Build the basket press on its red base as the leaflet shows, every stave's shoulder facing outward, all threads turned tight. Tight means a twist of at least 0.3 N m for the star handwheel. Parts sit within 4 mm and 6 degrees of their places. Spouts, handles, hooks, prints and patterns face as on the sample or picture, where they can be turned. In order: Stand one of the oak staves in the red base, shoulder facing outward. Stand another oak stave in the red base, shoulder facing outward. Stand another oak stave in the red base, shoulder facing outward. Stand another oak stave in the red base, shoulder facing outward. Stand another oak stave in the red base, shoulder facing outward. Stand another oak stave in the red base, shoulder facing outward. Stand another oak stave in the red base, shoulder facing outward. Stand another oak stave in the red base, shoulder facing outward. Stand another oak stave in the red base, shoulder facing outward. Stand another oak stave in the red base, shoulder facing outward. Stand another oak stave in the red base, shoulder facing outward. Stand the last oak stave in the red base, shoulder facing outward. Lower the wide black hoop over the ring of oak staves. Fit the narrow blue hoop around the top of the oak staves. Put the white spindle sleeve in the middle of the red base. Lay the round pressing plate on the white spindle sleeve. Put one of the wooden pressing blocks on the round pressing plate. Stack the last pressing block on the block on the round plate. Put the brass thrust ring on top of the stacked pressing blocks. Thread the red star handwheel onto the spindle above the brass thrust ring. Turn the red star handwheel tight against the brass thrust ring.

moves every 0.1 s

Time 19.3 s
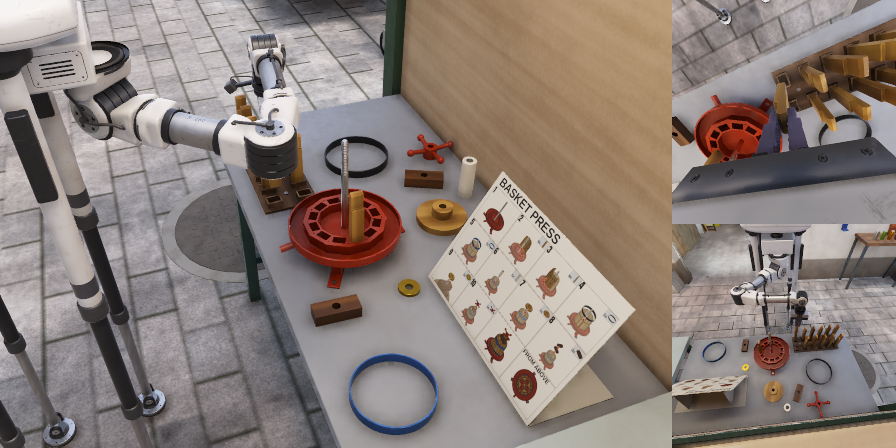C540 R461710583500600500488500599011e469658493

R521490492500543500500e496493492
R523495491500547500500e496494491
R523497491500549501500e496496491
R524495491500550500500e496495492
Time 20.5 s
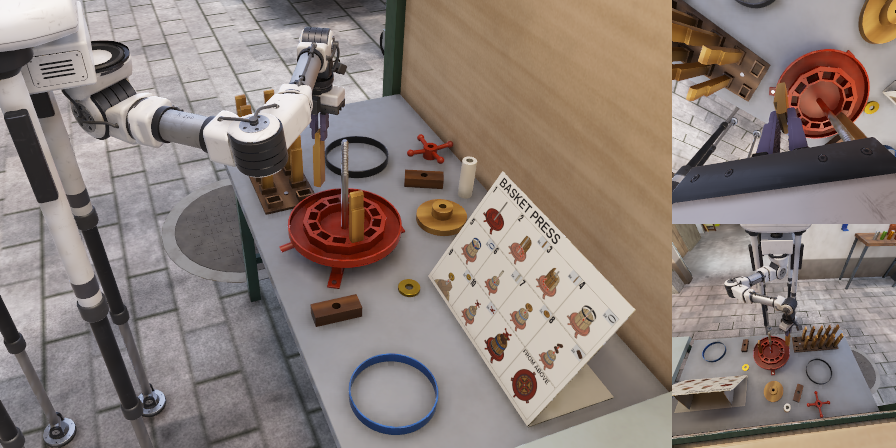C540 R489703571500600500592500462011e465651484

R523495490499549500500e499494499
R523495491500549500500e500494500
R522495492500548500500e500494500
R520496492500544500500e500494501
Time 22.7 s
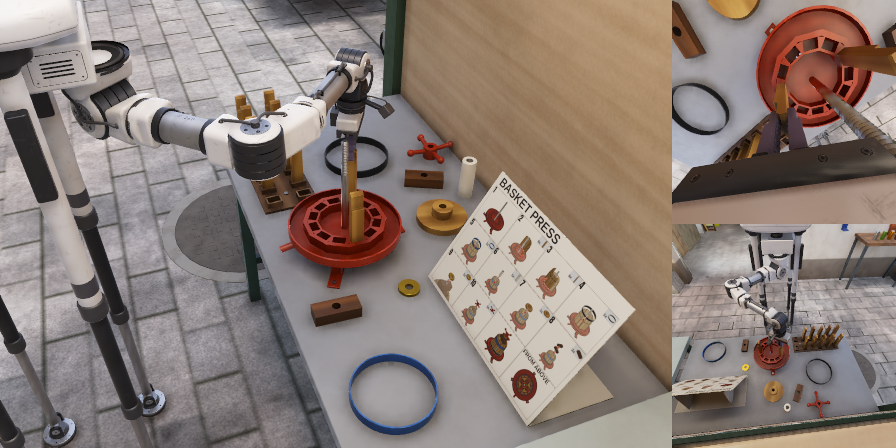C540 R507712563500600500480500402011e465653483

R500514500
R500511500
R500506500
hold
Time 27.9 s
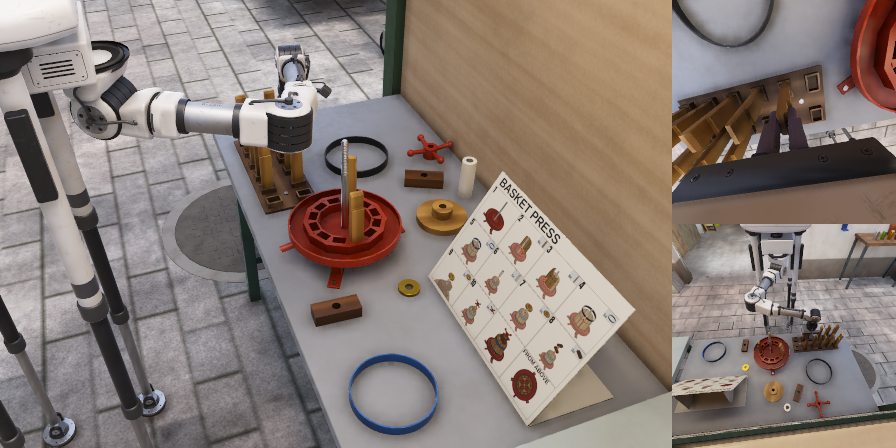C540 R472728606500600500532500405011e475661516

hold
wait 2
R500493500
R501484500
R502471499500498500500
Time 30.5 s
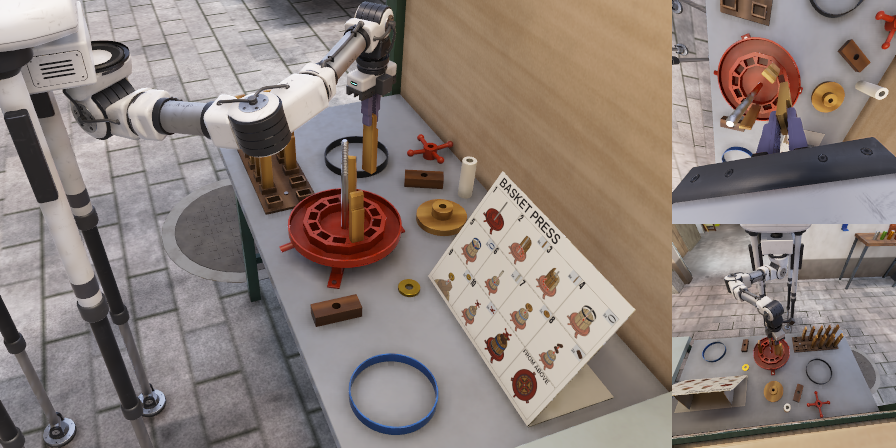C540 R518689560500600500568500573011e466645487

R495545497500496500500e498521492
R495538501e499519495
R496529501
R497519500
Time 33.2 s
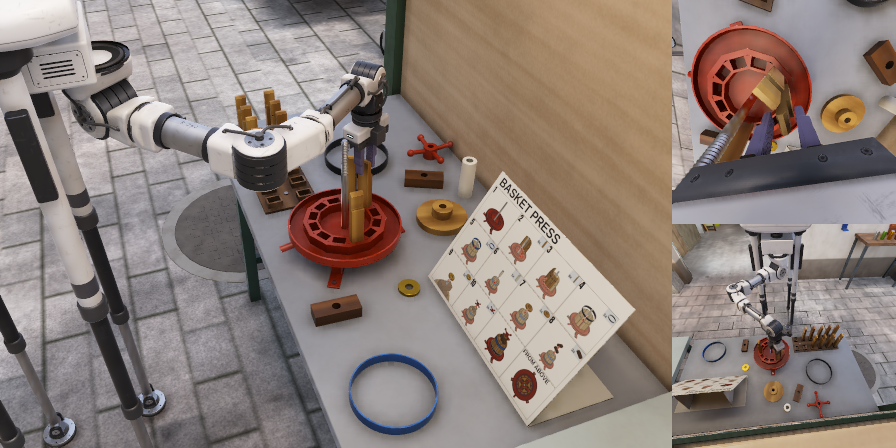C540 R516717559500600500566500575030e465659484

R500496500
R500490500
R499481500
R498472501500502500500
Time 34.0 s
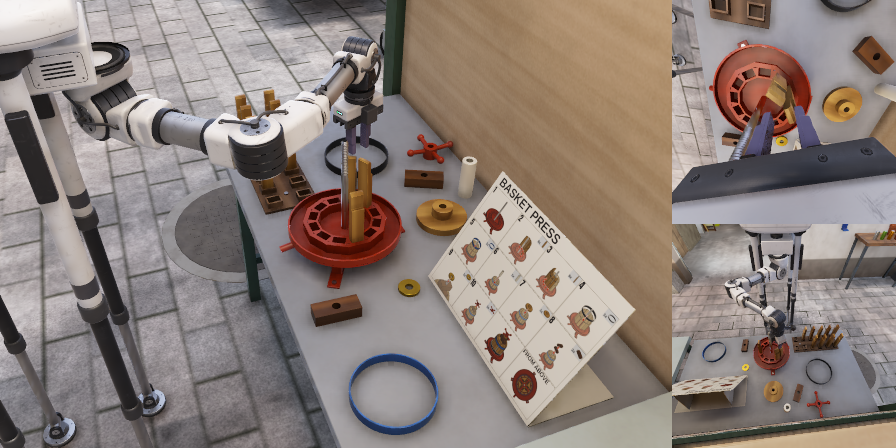C540 R510704563501600500578499562030e465653484

R464502523500533501500e503498505
R461503524500536500500e503495506
R461504524500538500500e504497508
R461504525500538501500e506500511
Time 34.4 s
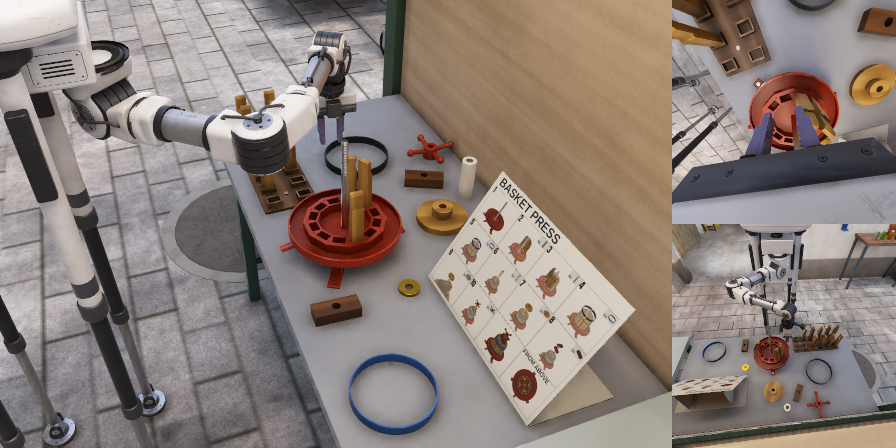C540 R494706573501600500599499514030e466652487

R460504525500538501500e507499514
R460503525500538501500e507497515
R461503525500538500500e509497519
R461503525500538500500e509498521
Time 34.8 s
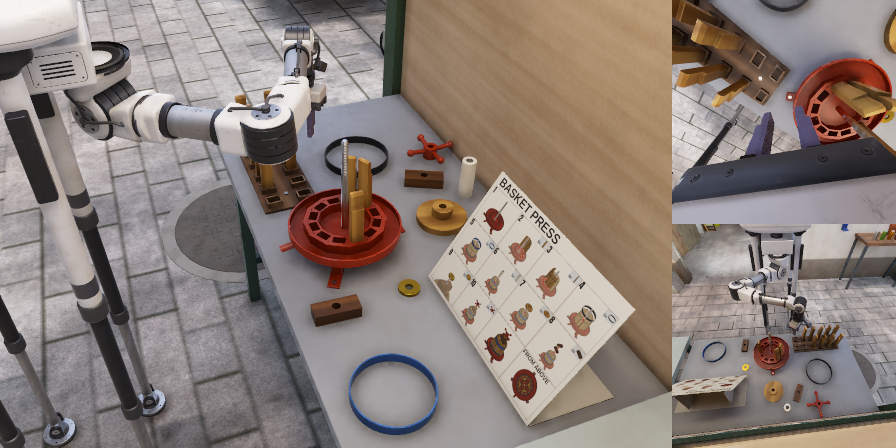C540 R479707583500600500594500466030e470651494

R461504524500538501500e508497522
R461504524500537501500
R465503522500534500500
R470503519500530500500
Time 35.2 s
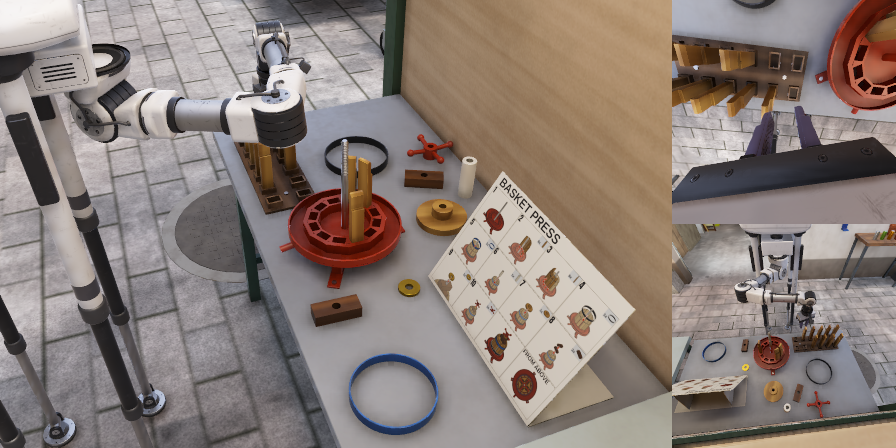C540 R462709593500600500562499422030e473649505

R477508514501523501500
R484515510501515501500
R491518506500509500500
R496516502
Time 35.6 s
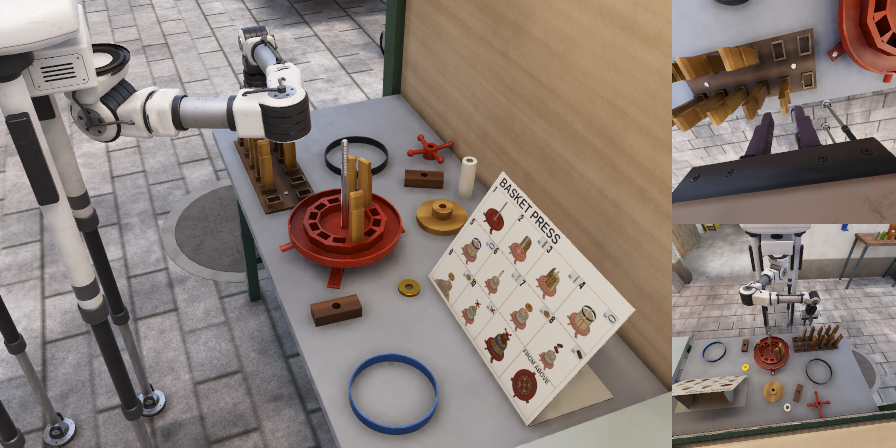C540 R453714599500600500535500406030e475652511

R499510500
hold
hold
hold
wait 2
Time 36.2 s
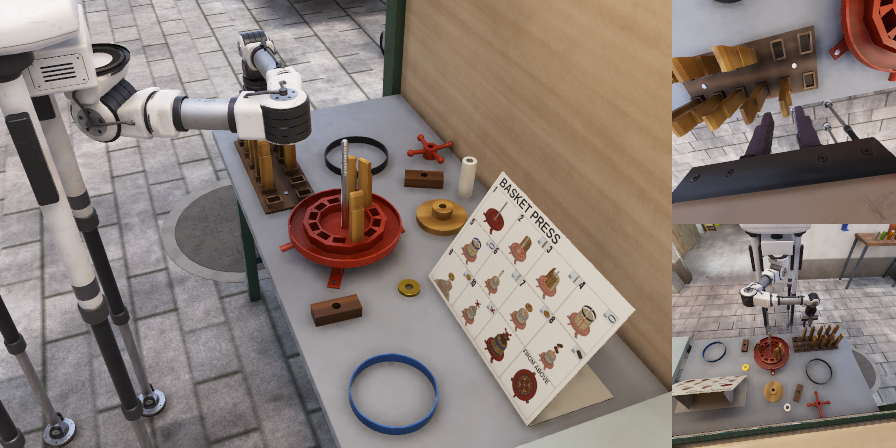C540 R453717599500600500534500406030e475653512

R501509500
R502516500
R501520500
R500522500
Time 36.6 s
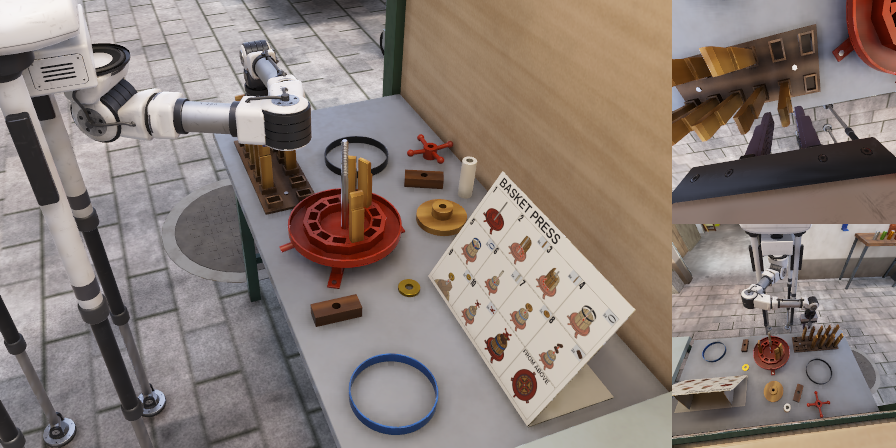C540 R453724599500600500534500406030e475657512

R499519500
R500514500
R500507500
R500502500
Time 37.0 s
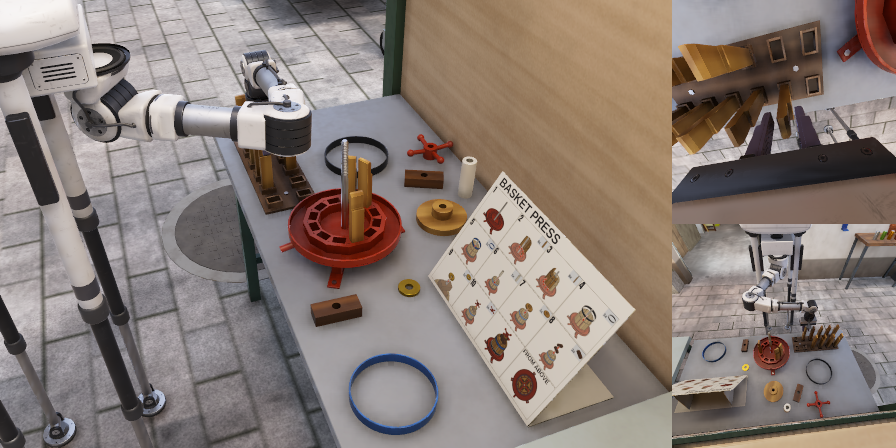C540 R453729599500600500534500406030e475660512

hold
R500500500500500500470
hold
hold
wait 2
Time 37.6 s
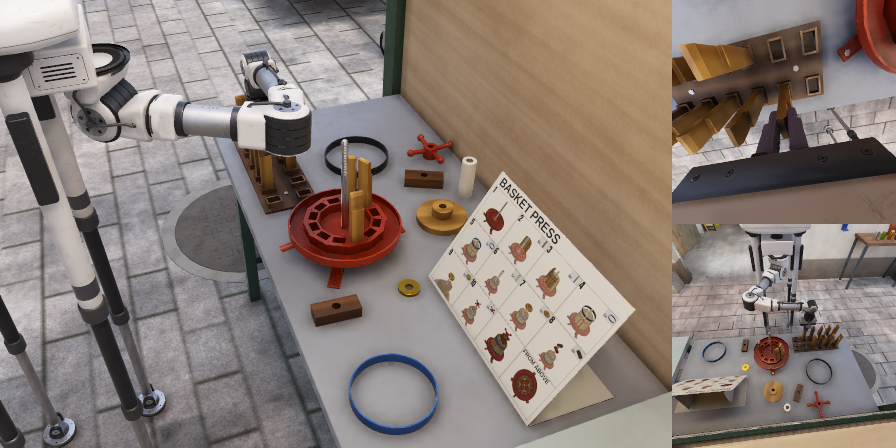C540 R453729599500600500534500406012e475660512

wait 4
R500499500
R500498500
R500498500
hold
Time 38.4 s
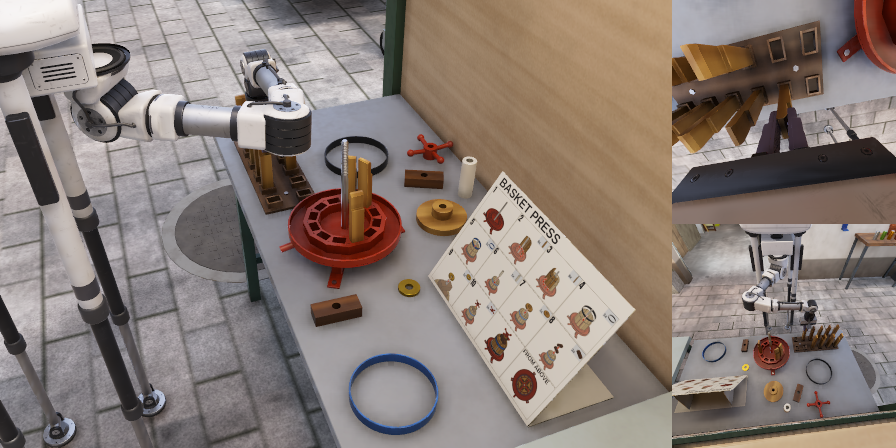C540 R453729599500600500534500406011e475660512

R500499500
hold
hold
R500495500
R501488500
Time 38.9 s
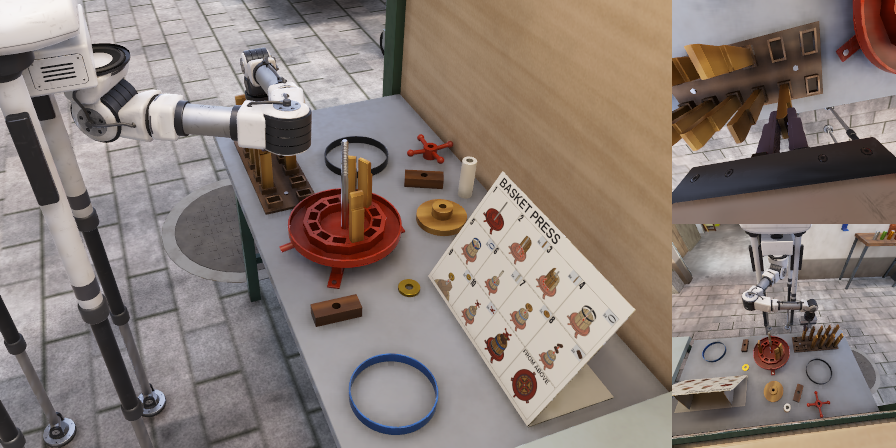C540 R453727599500600500534499406011e475660512

R501475499
R502462499500499500500e499476497
R506451494500496500500e497471491
R511444488500492500500e494471484
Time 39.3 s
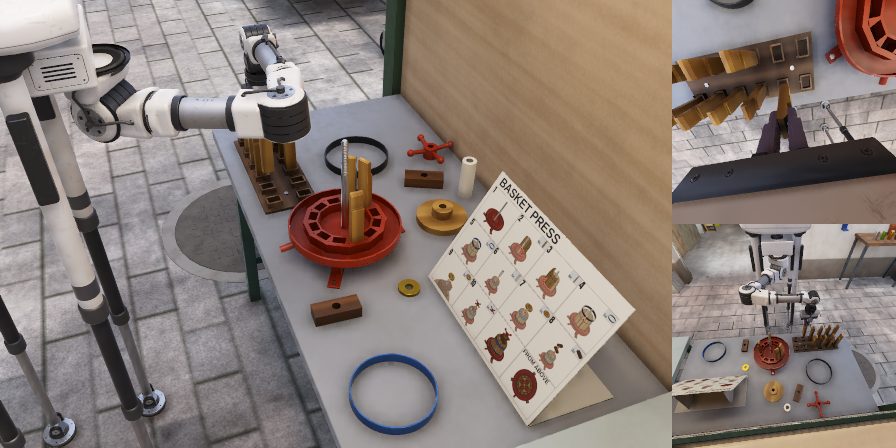C540 R455709597500600500538500408011e474651510

R518446479500487500500
R525454472500482500500
R531464466500478500500
R535473463499475500500
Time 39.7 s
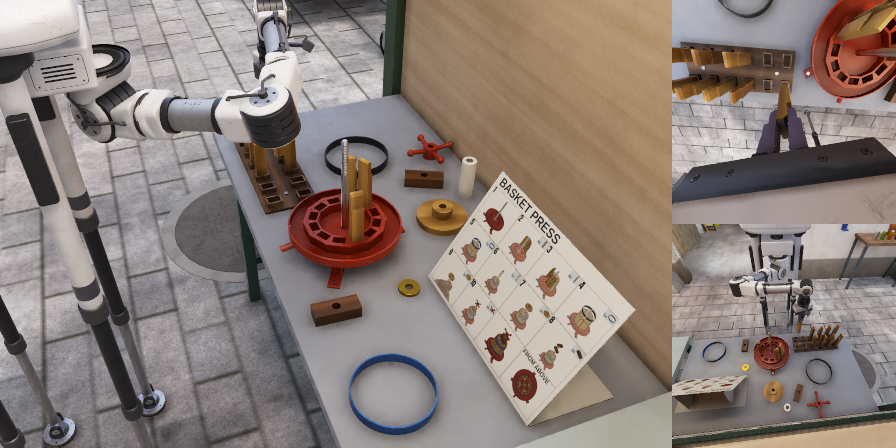C540 R466690585500600501563500422011e470645496

R537479462499473500500e485496466
R539481463500473500500e482485468
R541481465500473500500e483483474
R542481467499473499500e485482481
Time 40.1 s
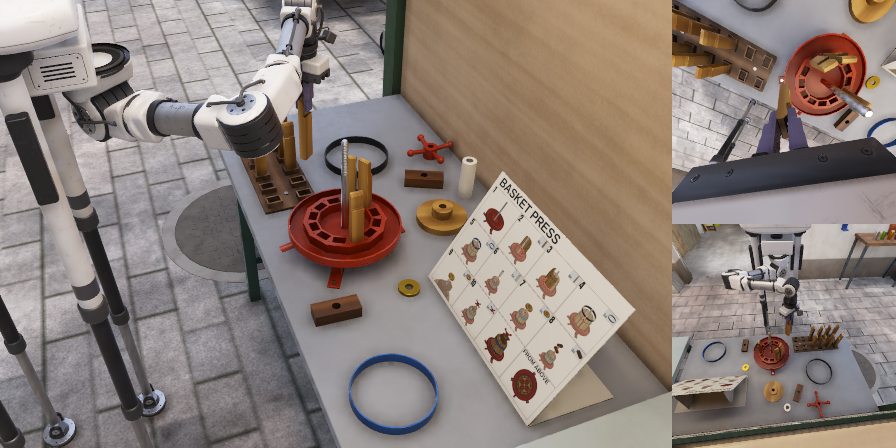C540 R483682569499600501588501453011e463641483

R544481470499473499500e490489488
R546481473500473500500e492485494
R548482476500473500500e495485499
R549481478500473499500e501493505
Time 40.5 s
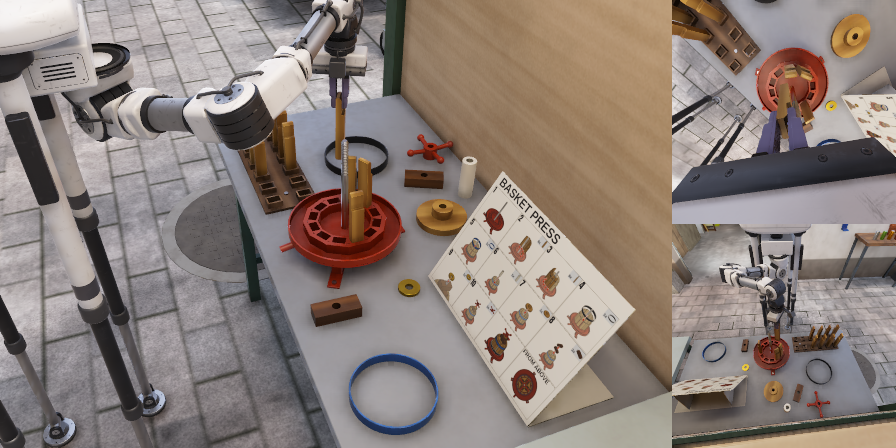C540 R503673557499600500600501492011e459634480

R546488481500474499500e506501509
R542497484500476499500e508506510
R534510487499480499500e507508508
R525524492500485499500
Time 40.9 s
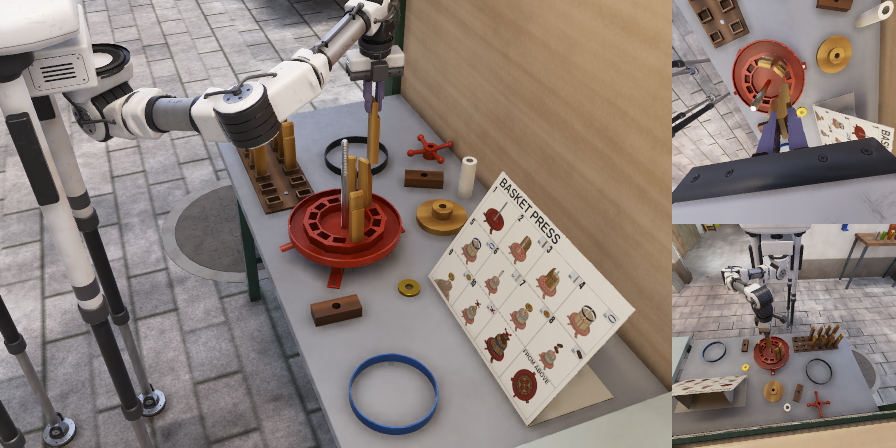C540 R520674550500600500597500524011e462636483

R516539497500489500500
R507551500500493500500e504527497
R500553503e501526494
R497549503e501524496
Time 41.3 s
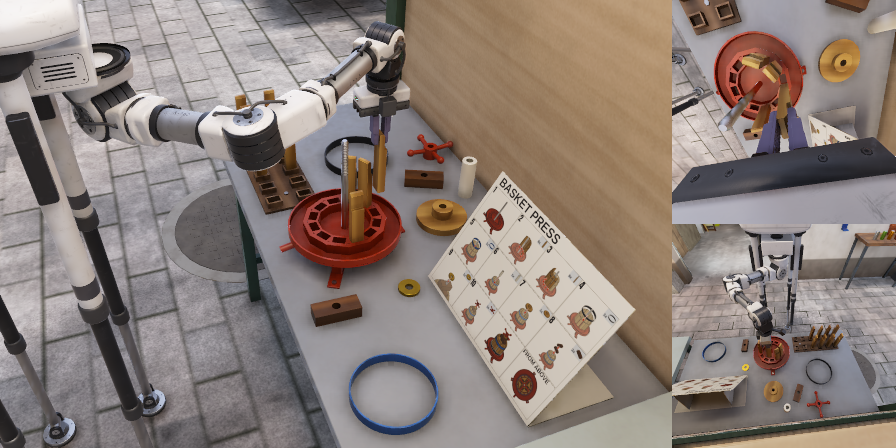C540 R523695550500600500595500532011e464647482

R496540503e501520498
R496532503e501516499
R497521502e500509499
R498513502e499506498
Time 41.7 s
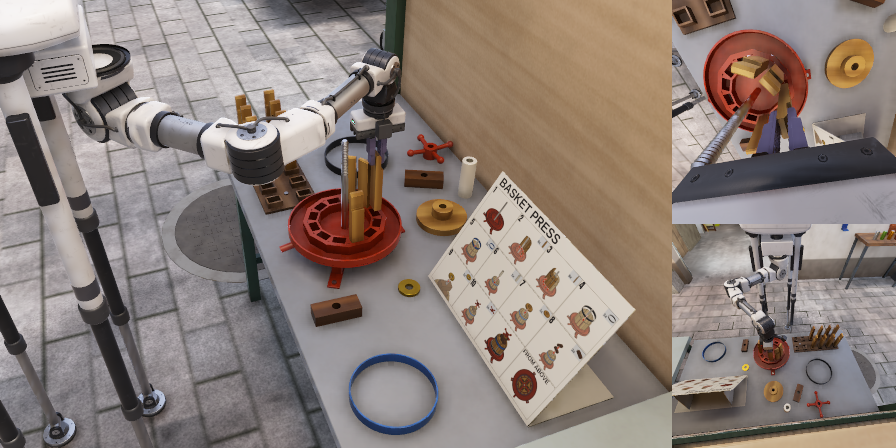C540 R521707551500600500595500532011e464654481

R499506501
R500502500
hold
hold
hold
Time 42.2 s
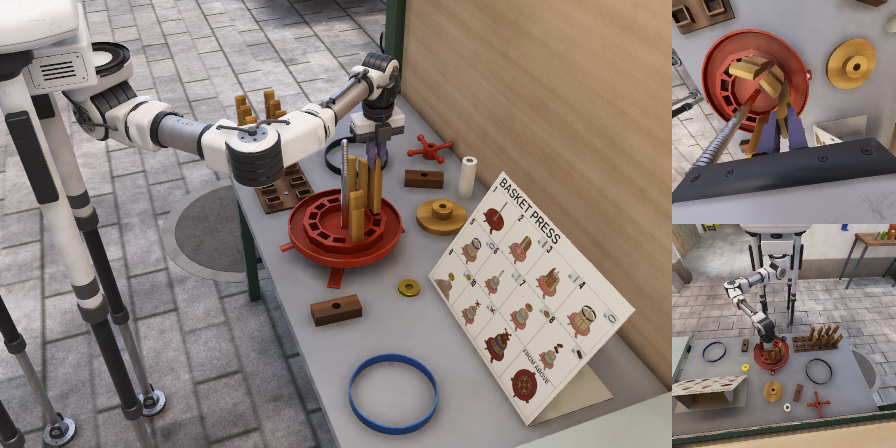C540 R521709551500600500595500532011e464655481

R500502501500499500500
R499506502
R499508502500499500500
R500508501
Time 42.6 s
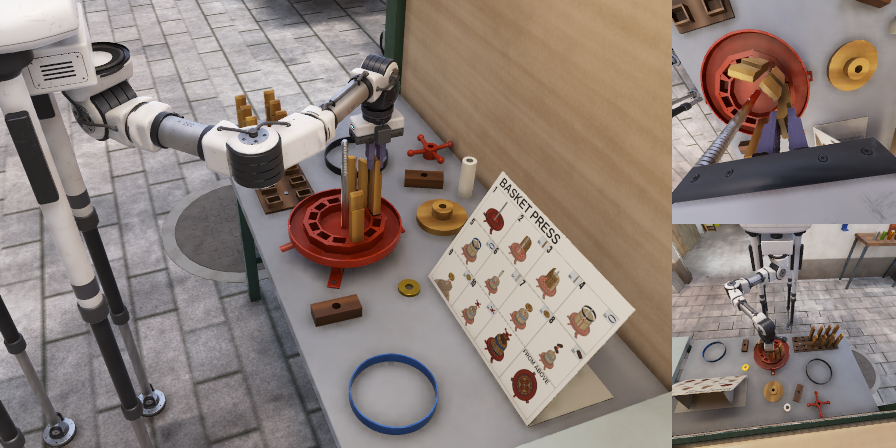C540 R521711552500600500594500533011e464656482

R500511500
R500514500
R500514500
R500511500
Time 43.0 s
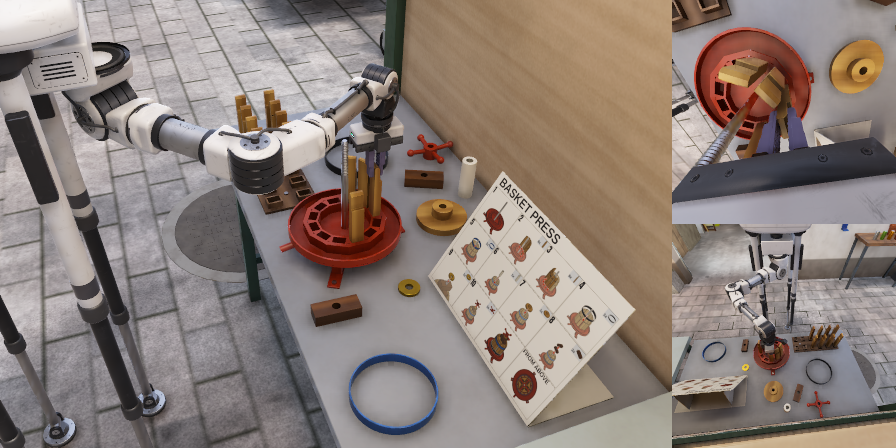C540 R521716552500600500594500533011e464659482

R499506500
R500502500
hold
hold
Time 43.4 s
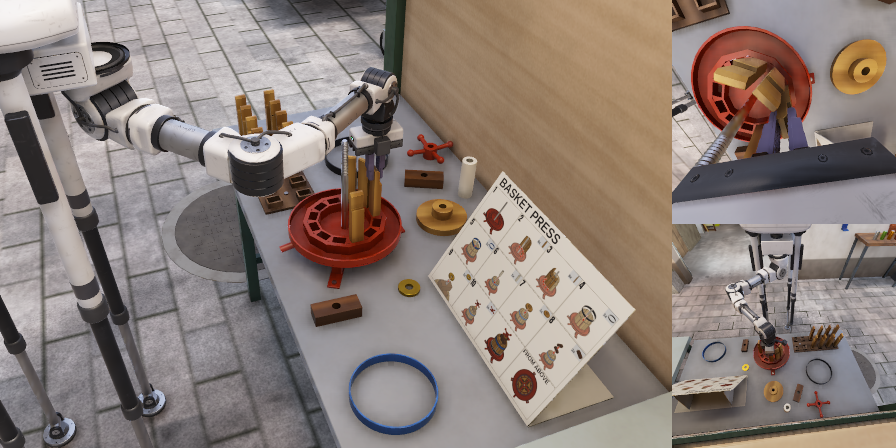C540 R521718552500600500594500533011e464660482

R500501500500500500519
hold
hold
hold
hold
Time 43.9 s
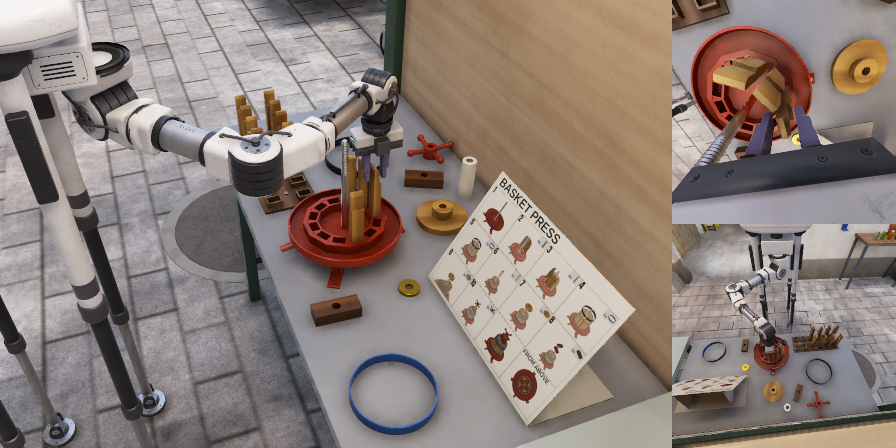C540 R521718552500600500594500533030e464660482

hold
R500498500
R500493500
R500486500
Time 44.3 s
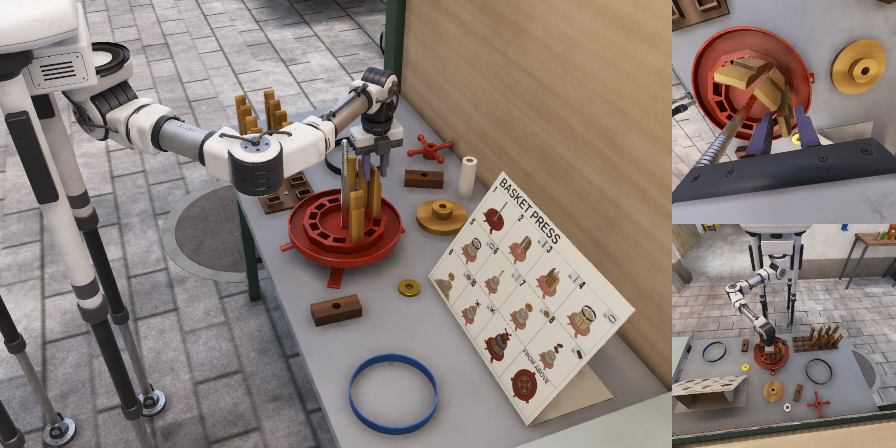C540 R521717552500600500594500533030e464660482

R499477501500501500500e500485501
R497471503500503500500
R492476510500507500500
R486486518500511500500
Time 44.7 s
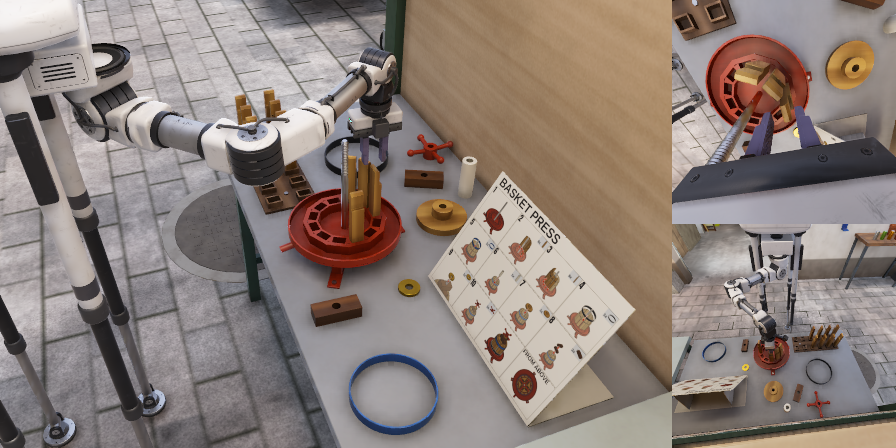C540 R519706554500600500596500528030e464654482

R478496528500518500500
R473501535500524500500e507497513
R469503540500527500500e509495518
R467503542500529501500e510496521
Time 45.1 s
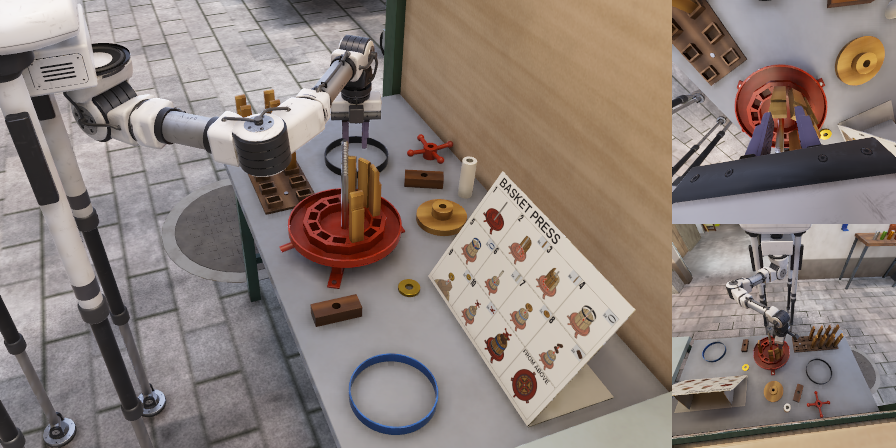C540 R508706568501600500600499496030e467653487

R466503543500529501500
R466503544500529500500
R466504544500530500500
R466504543500530501500e510497531
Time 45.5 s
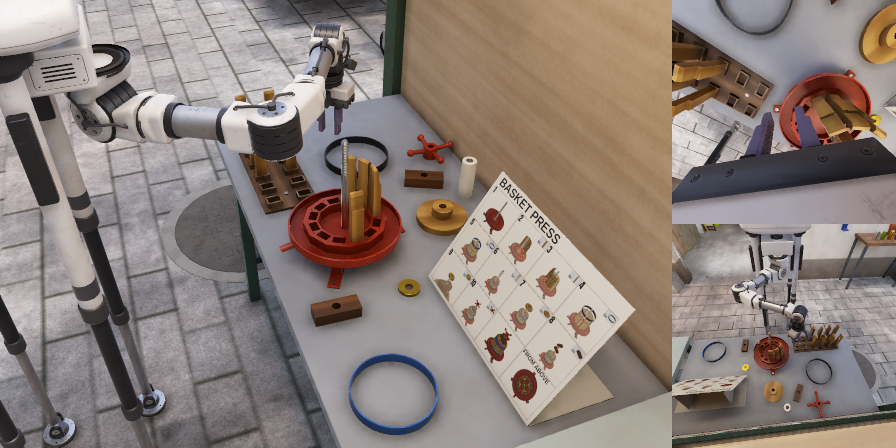C540 R495707585501600500591499459030e472653500

R466503542500529501500
R466502543500529500500
R467503543500529500500
R469503541501528500500e505499538
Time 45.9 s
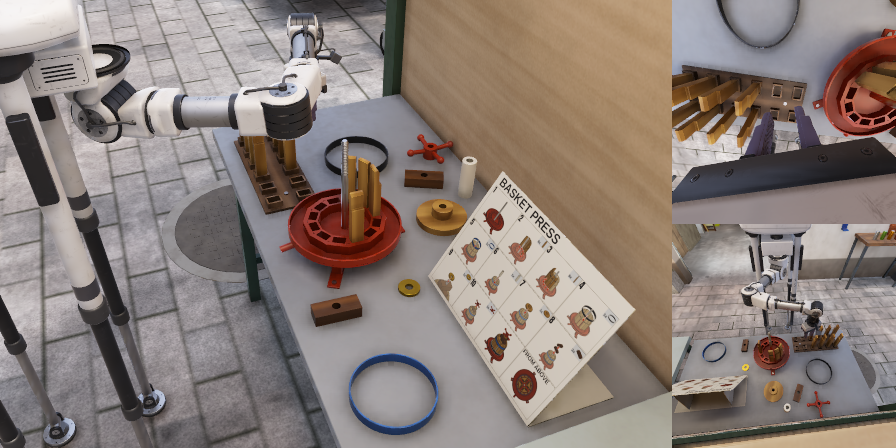C540 R481708604500600499565499424030e475652516

R473504535501525500500e503498533
R477505529500520500500e501498530
R483512520500514500500
R490517513500509500500
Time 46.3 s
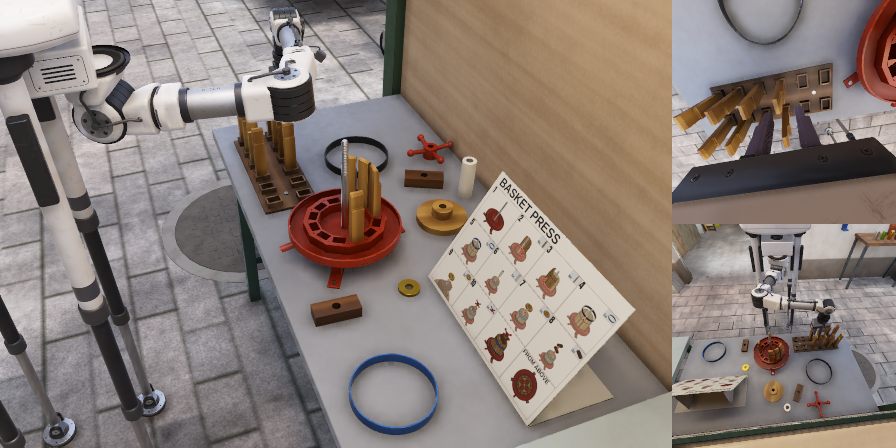C540 R469712619500600499534499406030e476652529

R496516506
R498513502
R500507500501500500500
hold
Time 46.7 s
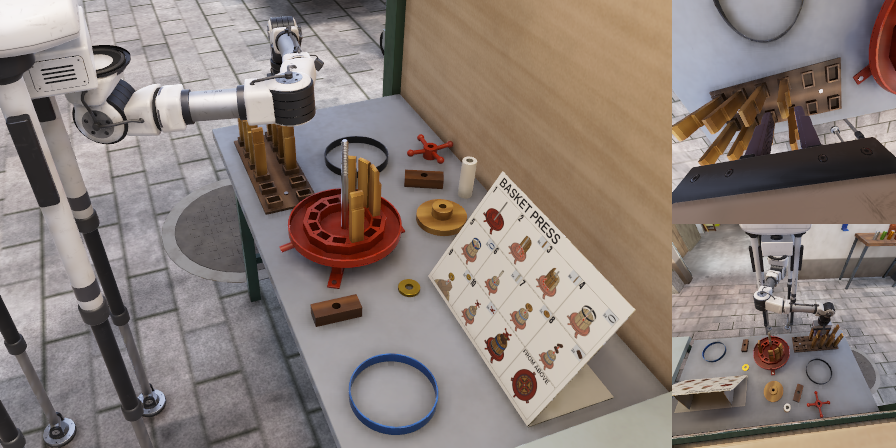C540 R468717621500600500531500405030e476655531

hold
hold
hold
R499505500500499500500
R497511501500497500500
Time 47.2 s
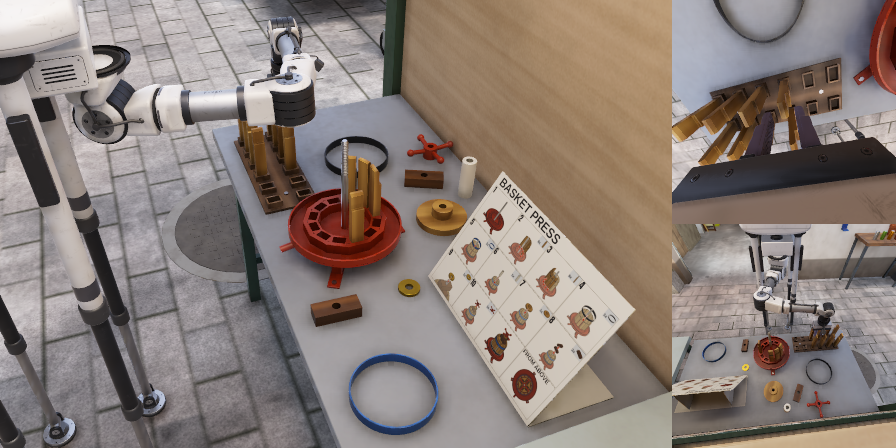C540 R468718621500600500531500405030e476655530

R497519501
R499522501
R500519500e500505500
R500513500e500502500
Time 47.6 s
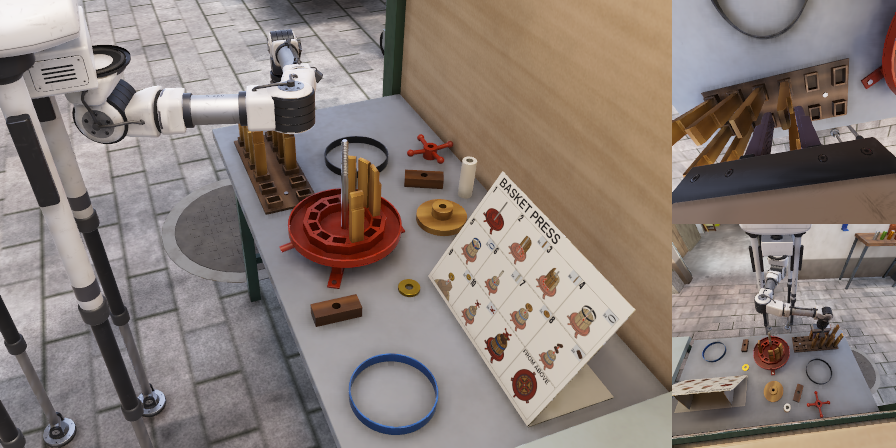C540 R467726621500600500533500406030e476659531

R500507500
hold
hold
R500499500500500500470
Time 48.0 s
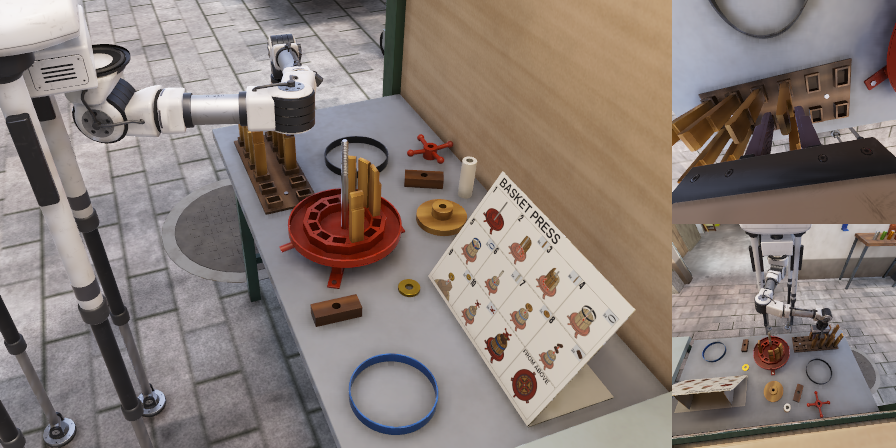C540 R467728621500600500533500406030e476660531

hold
hold
hold
hold
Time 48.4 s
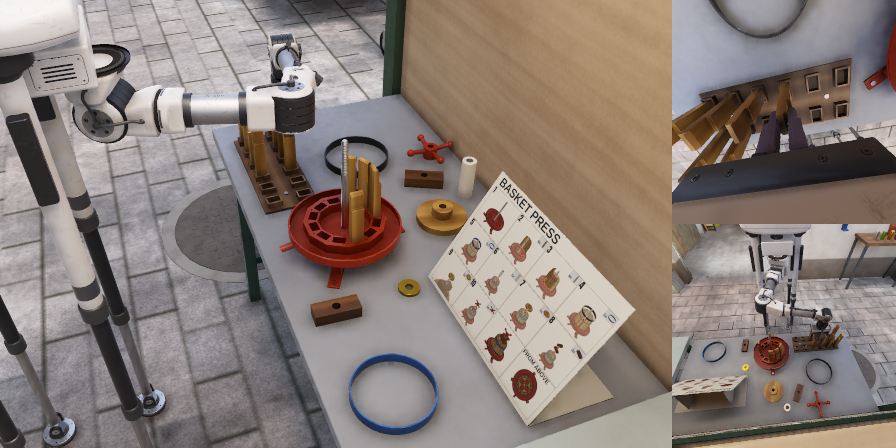C540 R467728621500600500533500406011e476660531

hold
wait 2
R500493500
R501485500
R501471499500499500500
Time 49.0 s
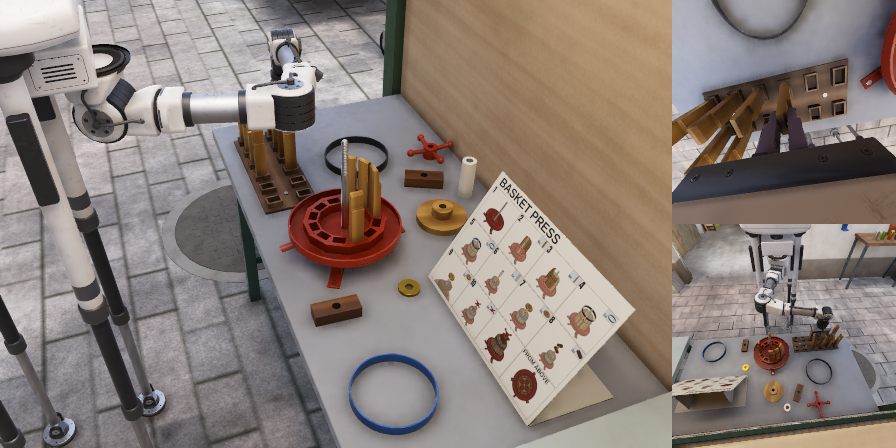C540 R467723621500600500533500406011e476659531

R503459496
R508450488500496500500e499473487
R514448480500492500500e498472479
R521454469499489500500e497479469
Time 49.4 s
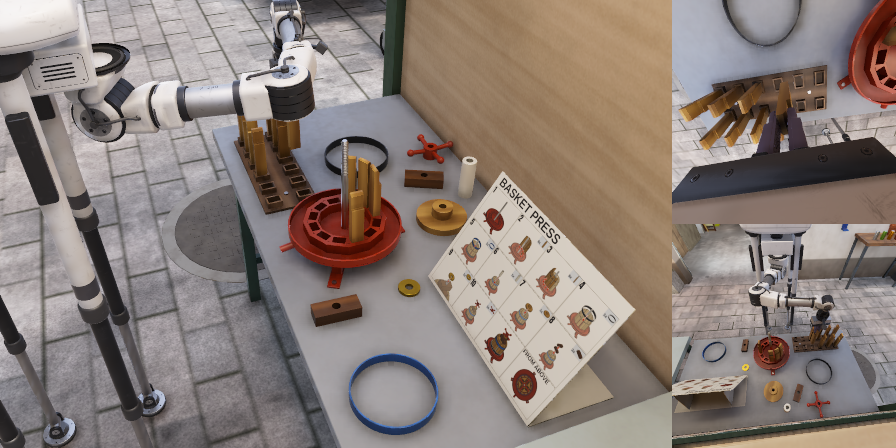C540 R471702614500600501541500409011e476649525

R526463460499487500500e495485462
R530470456500485500500e493489458
R532473454500483500500e491492458
R533475453499483500500e490495461
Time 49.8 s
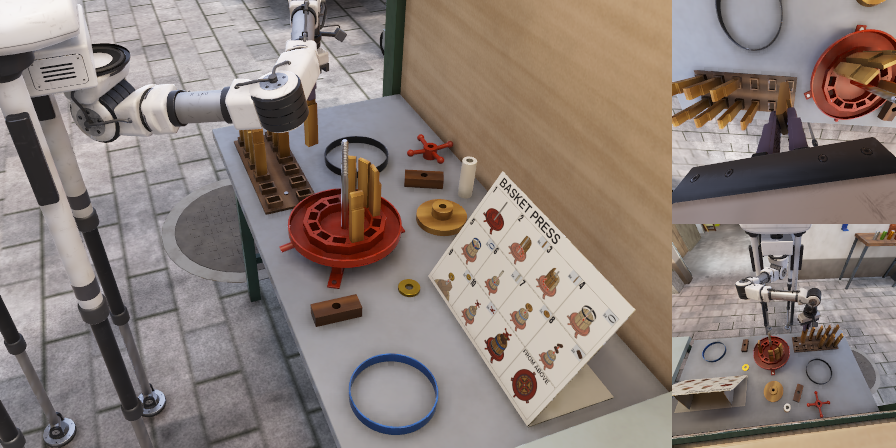C540 R484689595500600501561500421011e473644508

R532475453499484500500e489495464
R532475453500484500500e486488465
R532475452500483500500e483480467
R532475453499483500500e484484472
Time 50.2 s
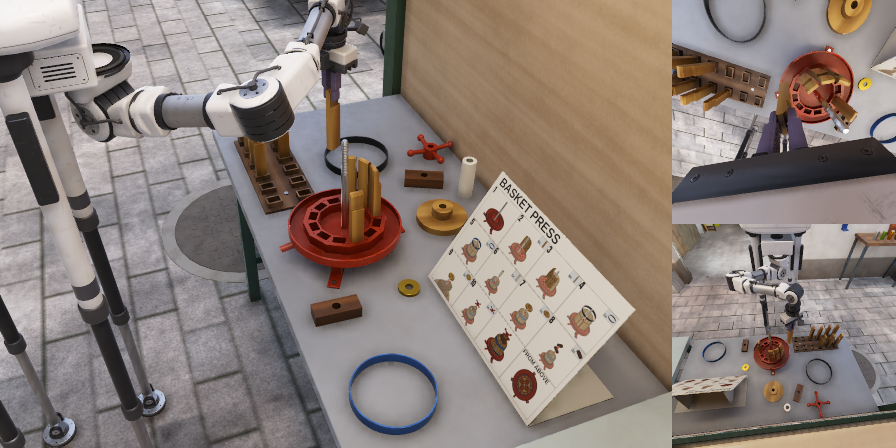C540 R498678574500600500579500438011e467639492

R532475453499483500500e484482477
R532475453500483500500e483480479
R532476454500484499500e486486483
R530480457500484499500e491495488
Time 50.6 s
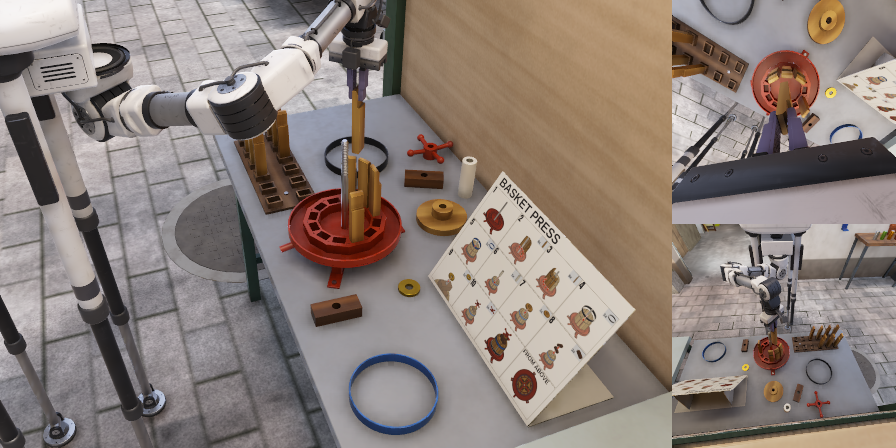C540 R512667554500600501591500460011e461632483

R528487460499485500500e494500491
R523499466499487500500e496503492
R519511473500489500500e495503491
R514528483500492500500e495504491
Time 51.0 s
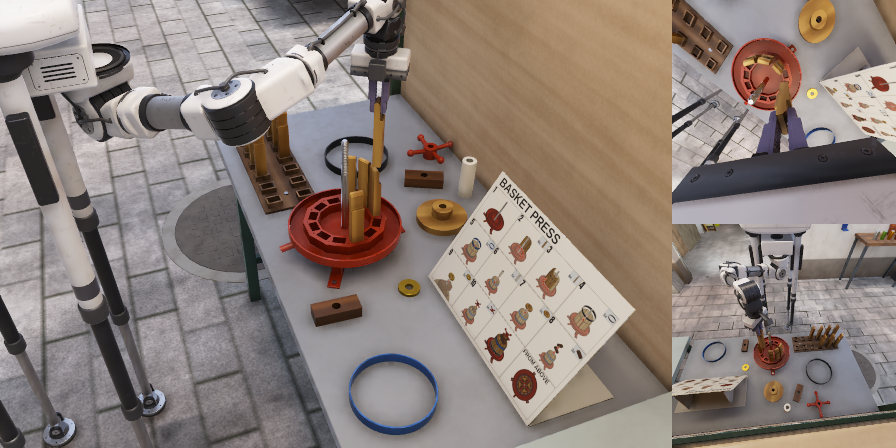C540 R521669540500600500597500477011e458633480

R508542490500495500500e498512491
R503553498500497499500e501523491
R499558504e503529493
R497554507e503526496
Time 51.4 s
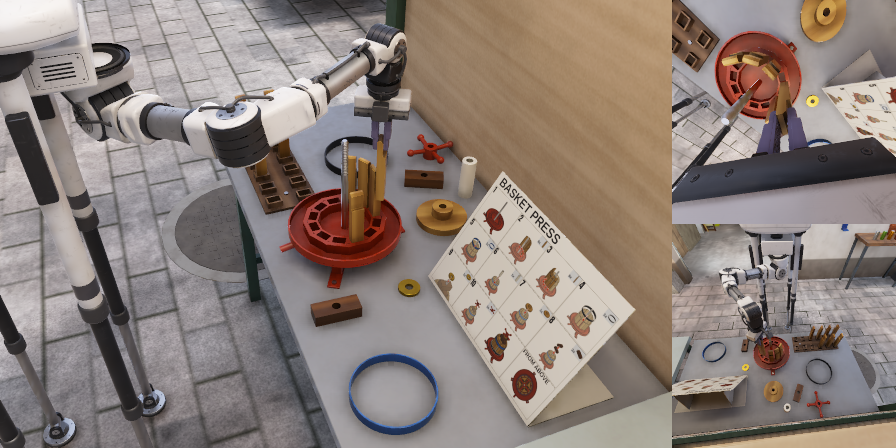C540 R523692540500600500598500481011e458641476

R497546506e503523498
R498536505e502518499
R498528503e501513499
R499518502
